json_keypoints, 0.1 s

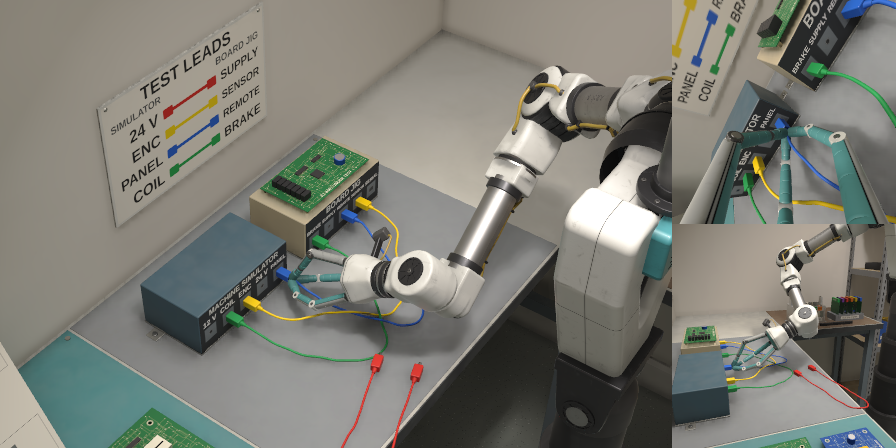R 587 -89 46, 88 1 -48, -48 0 -88, 0, tips 0 1 199, 6 9 199, -4 6 200. Base. Camera -284 1001 1407, 44 -61 -66, -81 -59 1
{"arm": {"points": [481.4, -90.6, 103.8, 591.4, -89.2, 54.7, 581.7, -89.2, 37.2], "thumb": [0.0, 1.1, 198.5], "index": [5.7, 8.8, 199.0], "middle": [-4.3, 6.3, 200.0]}, "base": [0.0, 0.0, 0.000]}

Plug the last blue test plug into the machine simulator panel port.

{"arm": {"points": [497.2, -93.2, 106.1, 624.5, -92.7, 90.2, 582.2, -92.8, 10.0], "thumb": [0.0, 35.1, 179.7], "index": [-36.8, -21.0, 171.6], "middle": [42.4, -24.2, 169.2]}, "base": [0.2, 0.0, 0.000]}
